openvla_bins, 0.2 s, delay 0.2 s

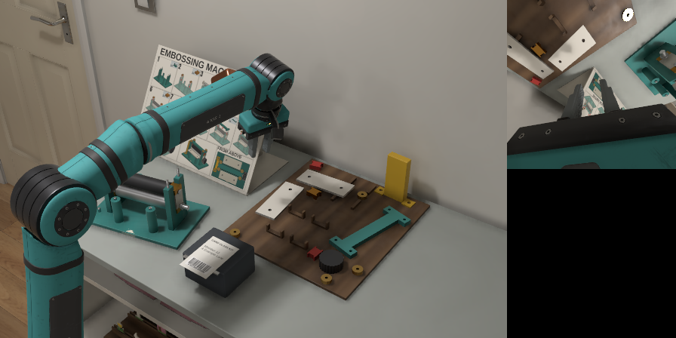R 14 -48 1680, -10 68 73, -85 32 -41, 29. Base. Camera 1117, -3 -81 -58

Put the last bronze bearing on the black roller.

156 137 143 128 115 122 68 128 128 128
